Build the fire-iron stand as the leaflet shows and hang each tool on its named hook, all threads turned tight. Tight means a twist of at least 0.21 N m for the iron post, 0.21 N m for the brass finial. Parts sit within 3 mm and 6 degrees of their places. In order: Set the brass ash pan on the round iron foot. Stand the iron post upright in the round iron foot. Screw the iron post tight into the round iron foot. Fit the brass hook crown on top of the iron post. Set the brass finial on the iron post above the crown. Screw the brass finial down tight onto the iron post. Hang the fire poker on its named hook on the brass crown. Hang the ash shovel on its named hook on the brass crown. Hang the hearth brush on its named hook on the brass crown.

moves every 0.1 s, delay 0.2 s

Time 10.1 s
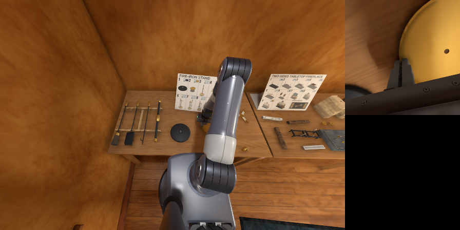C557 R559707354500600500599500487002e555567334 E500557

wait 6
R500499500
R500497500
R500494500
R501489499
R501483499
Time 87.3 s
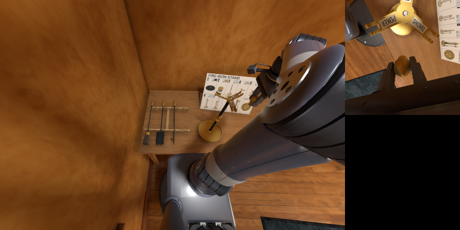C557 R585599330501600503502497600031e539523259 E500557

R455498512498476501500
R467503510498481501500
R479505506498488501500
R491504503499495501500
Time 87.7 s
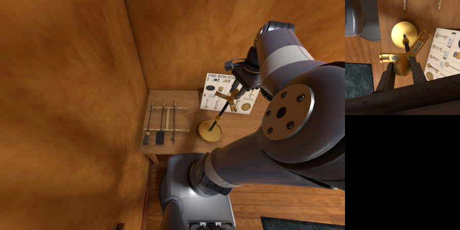C557 R566597334501600501467499594031e538523256 E500557

hold
hold
hold
R500499500
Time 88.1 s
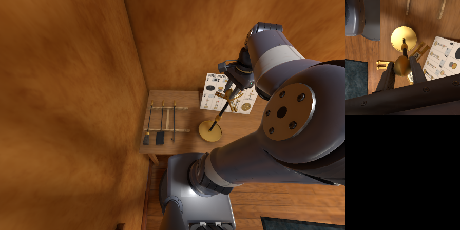C557 R563598335500600500463500593031e538523257 E500557

hold
R501499500
R501500500
R501500500
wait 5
R503500500
R505500501499499500500
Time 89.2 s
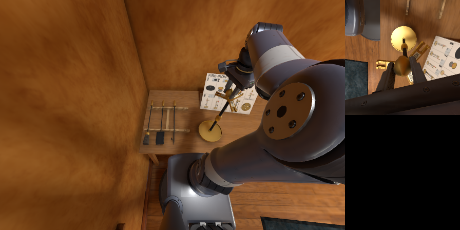C557 R563598335500600500463500593031e538523257 E500557

R509501503
R512501505
R513501505
R512502504499500500500
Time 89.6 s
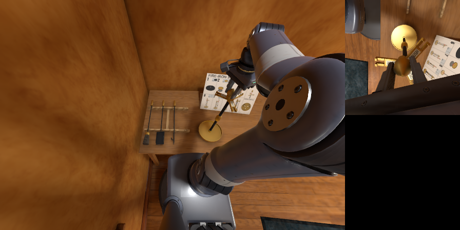C557 R567598337500600499462500592031e539523260 E500557

R509503503
R506503502
R503504501
R501505500
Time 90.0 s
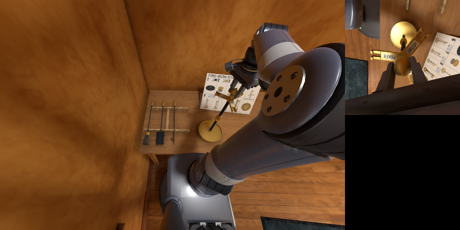C557 R571600338500600498462501592031e540523263 E500557

R500505500
R500504499
R500503499
hold
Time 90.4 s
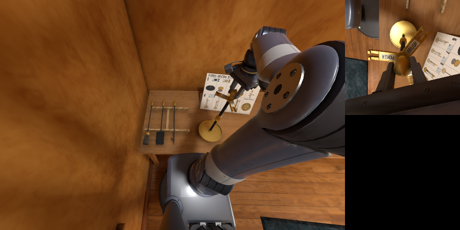C557 R571602338500600498462501592031e541523264 E500557

R500502500
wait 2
R500502500500525500500
R500502500499549500500
R500502500499557499500
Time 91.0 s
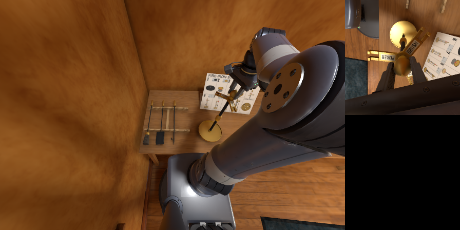C557 R571602338499600499476501597031e541523264 E500557

R500502499499558499500
R500501499499557499500
R500501499498558499500
R500501499498559499500
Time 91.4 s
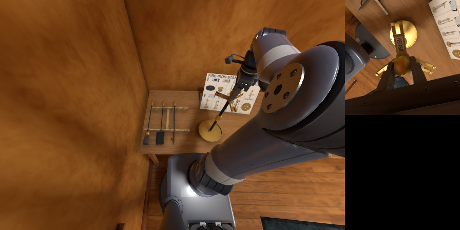C557 R571602338499600500566501575031e541523263 E500557

R500501499499558499500
R500501499499558499500
R500501499499558499500
R500501499499559499500
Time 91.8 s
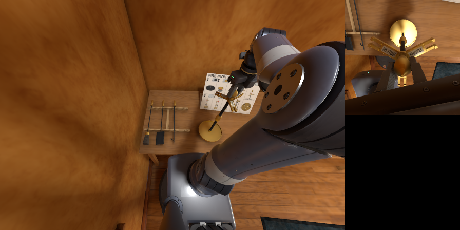C557 R571602338499600499600501496031e541523263 E500557

R500501499499557499500
R500501499499558499500
R500501499498558499500
R500501499498558499500
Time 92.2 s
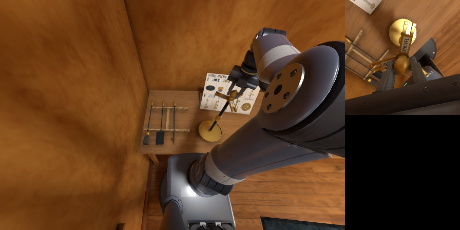C557 R571602338499600500561500421031e541523263 E500557

R500501499498557499500
R500501499498557499500
R500501499498558499500
R500501499498558499500
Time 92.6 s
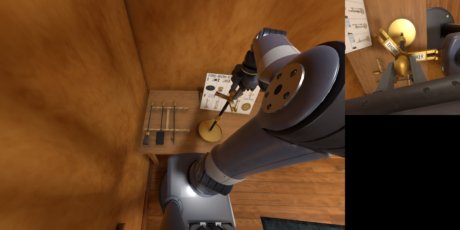C557 R571602338499600500490500400031e541523263 E500557

R500501499498558499500
R500501499498559499500
R500501500498558499500
R500501500498557499500
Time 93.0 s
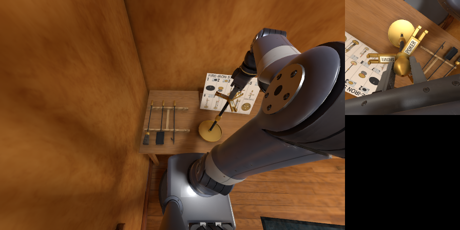C557 R571603338499600500417499445031e541523263 E500557

R500500500499553500500
R500500500499533500500
hold
hold
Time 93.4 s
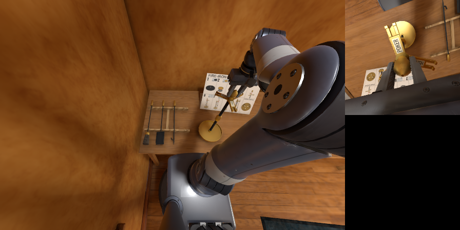C557 R571603338499600499401499514031e541523264 E500557

hold
R500501500500500500514
R500501500500496500500
R500500500500475500500
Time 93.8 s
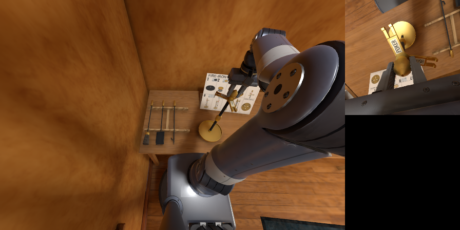C557 R571603338499600499401500514036e541523264 E500557

R500499499500453501500
R500500499500442501500
R500500500500441501500
R500500500501441501500
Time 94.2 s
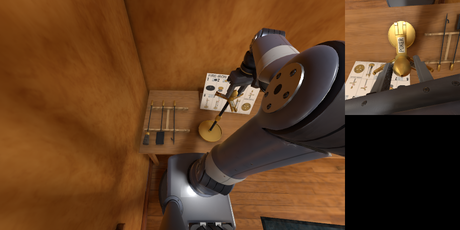C557 R571603338499600499410499457045e541523264 E500557

R501500500501441501500
R501500499500441501500
R500499500500441501500
R500499500501441501500
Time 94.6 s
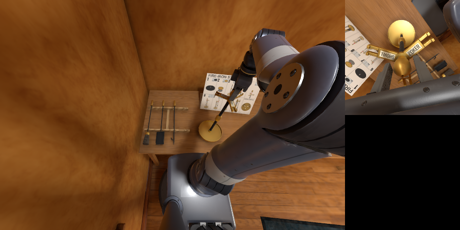C557 R571603338499600498488498401045e541523264 E500557

R500500499501441501500
R500500499500442501500
R500500500500442501500
R501500500500442501500
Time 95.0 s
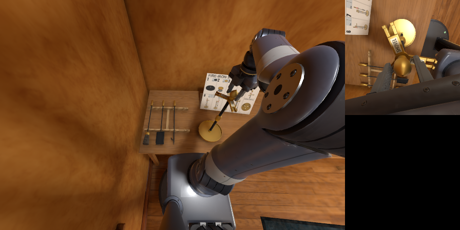C557 R571603338499600499570500429045e541523264 E500557

R501500500501443501500
R500500500501442501500
R500500499500441501500
R500499499500441501500
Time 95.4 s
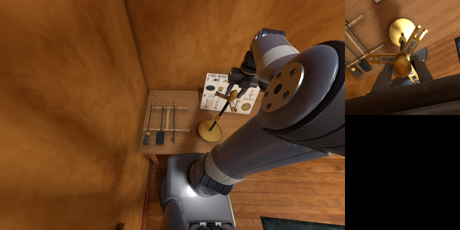C557 R571603338499600499600501509045e541523264 E500557

R500499500501442501500
R500500500501441501500
R501500500500441501500
R501500500500440501500
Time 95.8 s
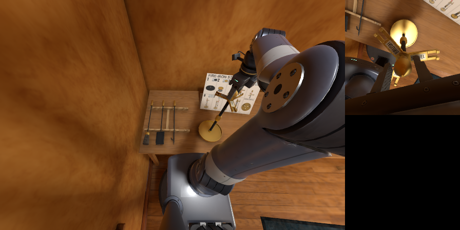C557 R571603338499600499565502576045e541523264 E500557

R500500500501440501500
R500500499501442501500
R500500499501441501500
R500500500501441501500
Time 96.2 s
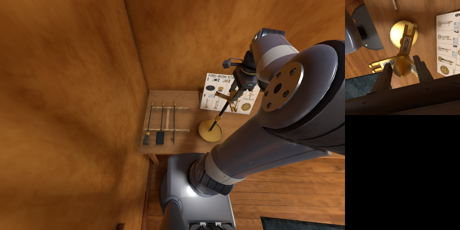C557 R571603338499600498471501596045e541523264 E500557

R500500500501445501477
R501499500500466500500
R501499499500487500500
hold
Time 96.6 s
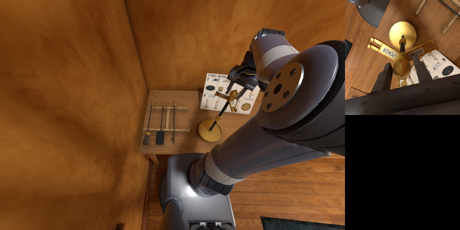C557 R571603338500600498419501559032e541523264 E500557

R500500500500504500500
R500500500500525500500
R500500500500547499500
R500500500500557499500
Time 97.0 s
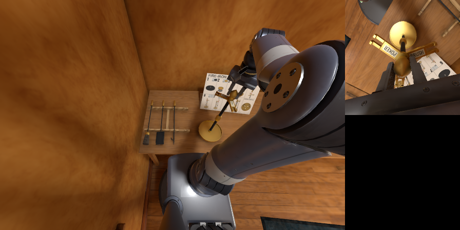C557 R571603338499600499437501577031e541523264 E500557

R500500500499558499500
R500500500499560499500
R500500499498560498500
R500500499498559499500
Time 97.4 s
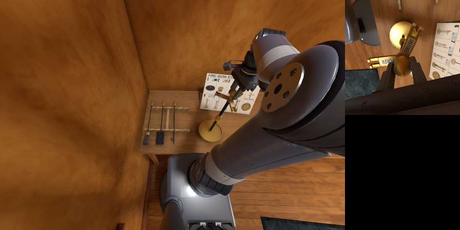C557 R571603339498600500509500600031e541523264 E500557

R500500499498559499500
R500500499498559499500
R500500500498558500500
R500500500499559500500
